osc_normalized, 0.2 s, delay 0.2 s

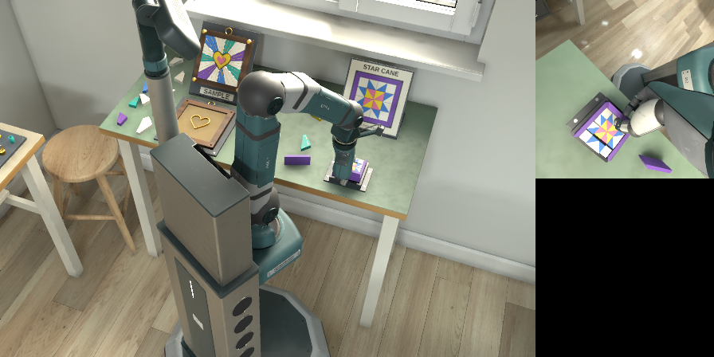R 389 -1 837, 49 32 -81, -70 -42 -58, 0, tips 20 43 122, 18 60 109, 5 40 64. Base. Camera -520 -737 2108, 42 51 -75, 76 -64 0

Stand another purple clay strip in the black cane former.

[0.000, 0.000, -0.015, 0.000, 0.000, 0.000, 1.00, 0.000, 0.000, 0.000, 0.000, 0.000, 0.000, 0.000, 0.000, 0.000, 0.000, 0.000, 0.000]
